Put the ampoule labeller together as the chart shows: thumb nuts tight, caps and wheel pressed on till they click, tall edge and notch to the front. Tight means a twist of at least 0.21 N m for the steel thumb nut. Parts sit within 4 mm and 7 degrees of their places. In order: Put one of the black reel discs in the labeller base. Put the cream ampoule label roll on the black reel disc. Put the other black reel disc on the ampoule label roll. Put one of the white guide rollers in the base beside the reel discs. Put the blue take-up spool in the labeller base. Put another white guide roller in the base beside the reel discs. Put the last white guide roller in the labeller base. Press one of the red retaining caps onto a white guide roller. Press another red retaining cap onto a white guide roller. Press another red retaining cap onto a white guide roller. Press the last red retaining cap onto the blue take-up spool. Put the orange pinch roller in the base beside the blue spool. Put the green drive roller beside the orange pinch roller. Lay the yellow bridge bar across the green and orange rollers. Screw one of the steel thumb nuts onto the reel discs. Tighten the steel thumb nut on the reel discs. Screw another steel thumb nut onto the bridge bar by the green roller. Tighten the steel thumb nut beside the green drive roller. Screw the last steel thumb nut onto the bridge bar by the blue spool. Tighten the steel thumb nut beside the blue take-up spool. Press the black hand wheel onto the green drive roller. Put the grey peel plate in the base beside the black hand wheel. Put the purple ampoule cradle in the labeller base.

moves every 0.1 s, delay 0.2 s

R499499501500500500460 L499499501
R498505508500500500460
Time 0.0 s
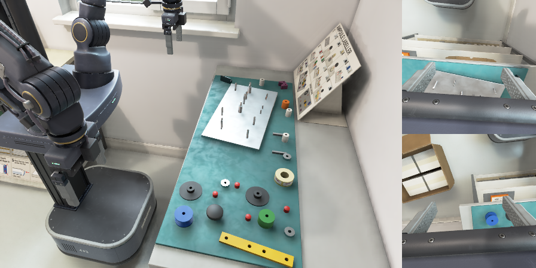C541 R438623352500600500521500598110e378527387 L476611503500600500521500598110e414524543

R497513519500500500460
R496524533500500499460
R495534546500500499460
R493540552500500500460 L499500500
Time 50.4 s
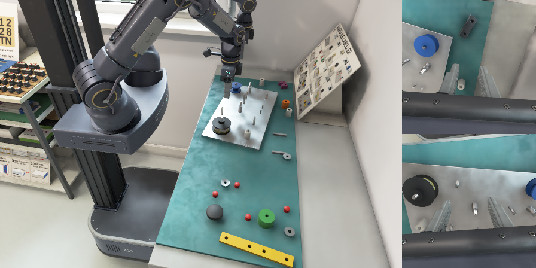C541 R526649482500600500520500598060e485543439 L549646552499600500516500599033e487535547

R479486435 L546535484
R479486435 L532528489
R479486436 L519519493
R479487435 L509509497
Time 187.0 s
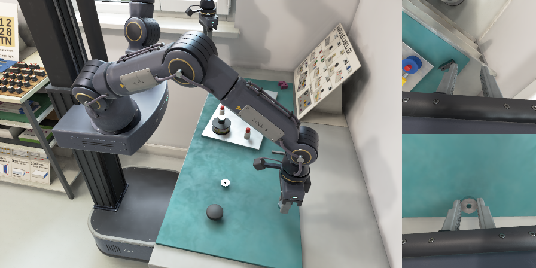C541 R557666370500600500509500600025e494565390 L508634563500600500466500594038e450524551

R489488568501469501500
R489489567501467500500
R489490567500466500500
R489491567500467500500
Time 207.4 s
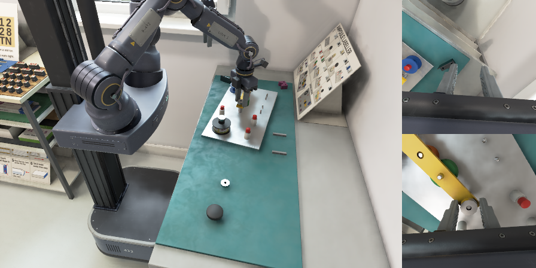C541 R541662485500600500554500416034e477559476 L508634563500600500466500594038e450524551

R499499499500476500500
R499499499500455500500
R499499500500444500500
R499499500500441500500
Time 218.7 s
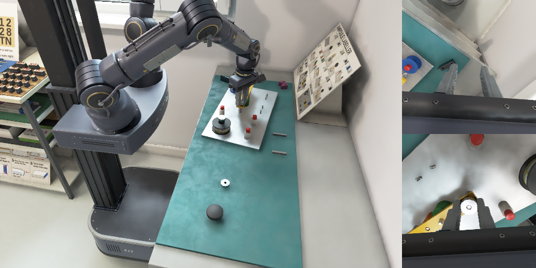C541 R541662485500600500416500446025e500561434 L508634563500600500466500594038e450524551

R499500500500559500500
R499500500500558501500
R499500500500560501500
R499500500500560501500
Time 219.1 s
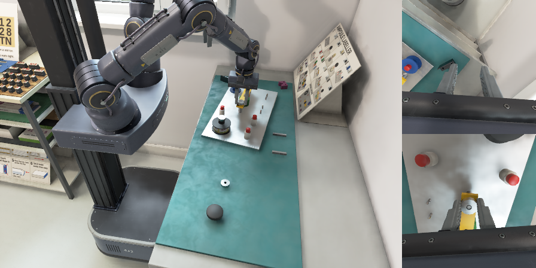C541 R541662485500600500404500529025e496557440 L508634563500600500466500594038e450524551

R500500500500559500500
R500500500500558500500
R500500500500560500500
R500500500500559500500
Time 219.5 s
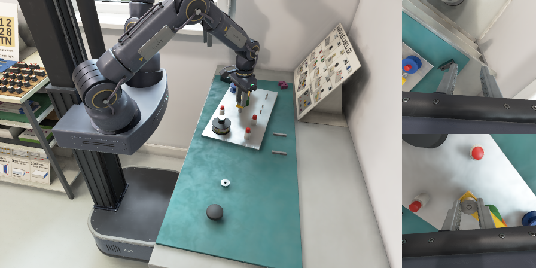C541 R540662485500600500461500592025e492555448 L508634563500600500466500594038e450524551

R500500500500558500500
R500500499500558500500
R500500499500555500500
R500500499500534500500
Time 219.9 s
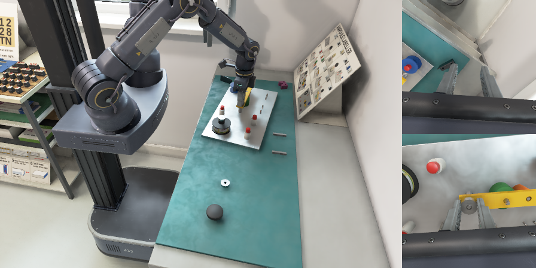C541 R540662485500600500546500589025e488554455 L508634563500600500466500594038e450524551

R500500499500513500500
hold
hold
R500500499500511500500
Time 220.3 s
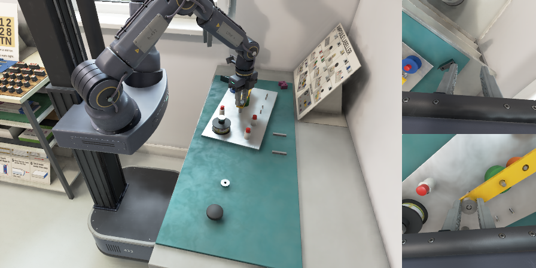C541 R541662486500600500578500563025e485554460 L508634563500600500466500594038e450524551

R500500499500522500500
R500500499500526500500
R500500499500526500500
R499500499500527500500
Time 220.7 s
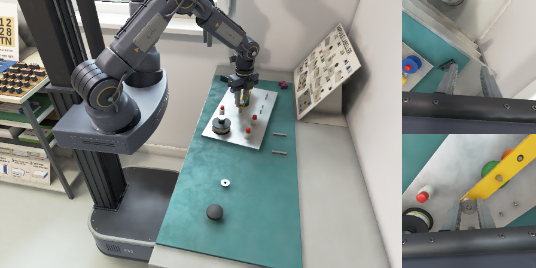C541 R541662486500600500589500545025e484554462 L508634563500600500466500594038e450524551

R499500499500527500500
R499500499500526500500
R499500499500527501500
R499500499500527501500
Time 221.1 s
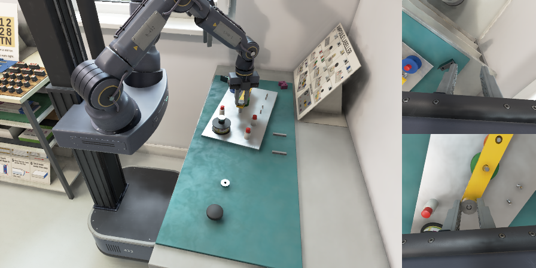C541 R541662486500600500600500507025e482555465 L508634563500600500466500594038e450524551

R499500499499526500500e494505513
R499500499499520500500
R499499499501493500500
R499499499501486500500
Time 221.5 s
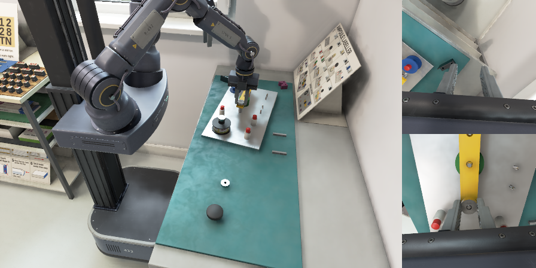C541 R541662486500600500595500470025e480556469 L508634563500600500466500594038e450524551

hold
hold
hold
R499499499500504500500
R499499499499509500500
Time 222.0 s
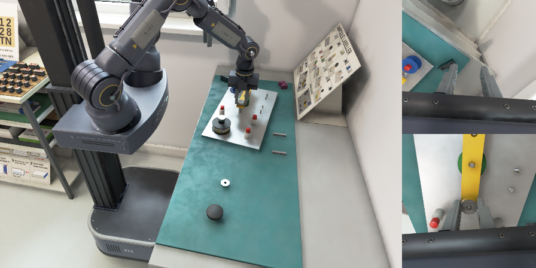C541 R541662486500600501598500479025e481556469 L508634563500600500466500594038e450524551

R499499499499513500500
R499499499500513500500
R499499499500509499500
hold
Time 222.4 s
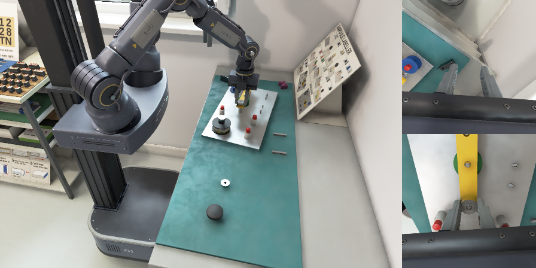C541 R541662486500600500595500468025e480557470 L508634563500600500466500594038e450524551

R499499499500502500500
R499499499500502500500
R499499499500502500514
R499499499500502500507
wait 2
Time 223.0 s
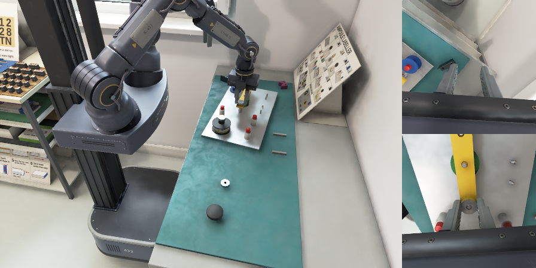C541 R541662485500600500593500463025e480557471 L508634563500600500466500594038e450524551

R499498499500501500503 L499499497
R498492498500500500500 L500501487
R496484494500499500500 L501504473
R487479480500496500500 L502507456
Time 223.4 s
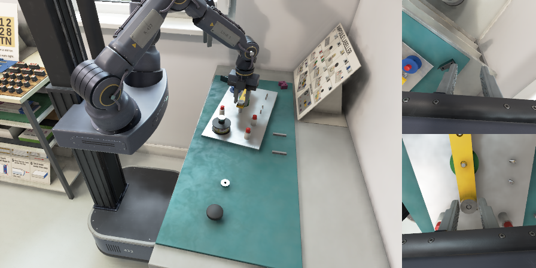C541 R541662485500600500592500462032e479557471 L508634563500600500466500594038e450524551

R479479465500493500500 L503508443
R472481454500490500500 L503509436
R469483447500487500500 L503510435
R467485445500485500500 L503511435
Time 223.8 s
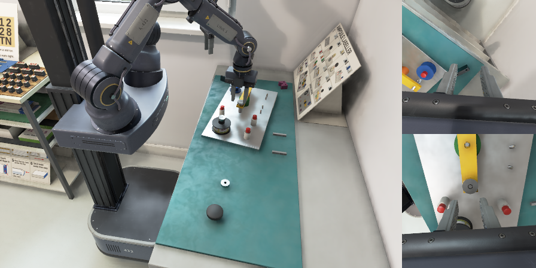C541 R536655478500600500594500467035e475548466 L509637547500600500466500594038e453523549

R467486445500484500500 L503511434
R467487444499483500500 L504510434
R468488444499482500500 L504510436
R468489446499482501500 L504510437
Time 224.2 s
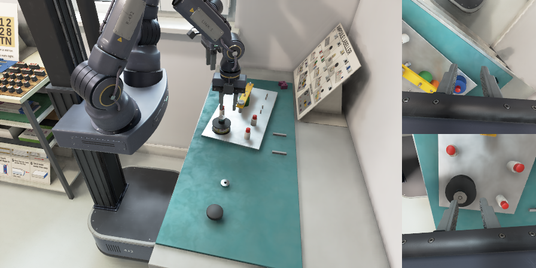C541 R523648455501600501599499487035e468534449 L511642519500600501466499594038e465523538

R468489445499481501500 L504510436
R467489445500481500500 L504511435
R467490444500480500500 L504512435
R468491445499480500500 L504511436
